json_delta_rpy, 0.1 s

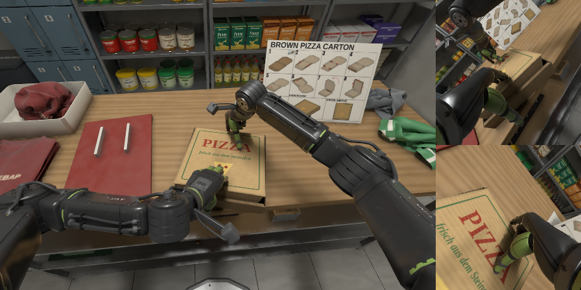R 591 -56 58, -21 -6 -98, 94 26 -22, 76, tips 15 -17 120, 15 106 124, 6 43 74, -10 40 66, -21 39 60. L 353 7 77, 19 -9 -98, -89 40 -21, 96, tips 15 12 123, 21 -106 124, 4 -107 125, -13 -107 121, -28 -104 102. Base. Head 0 49. Camera 102 0 576, 66 0 -75, 0 -100 0

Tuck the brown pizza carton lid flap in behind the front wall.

{"right": {"thumb": {"thumb_x": 0.0, "thumb_y": 1.8, "thumb_z": 1.0}}, "left": {"position": {"x": 0.0, "y": 0.0, "z": -4.9}, "rotation": {"roll": 0.1, "pitch": 0.4, "yaw": 0.0}}}
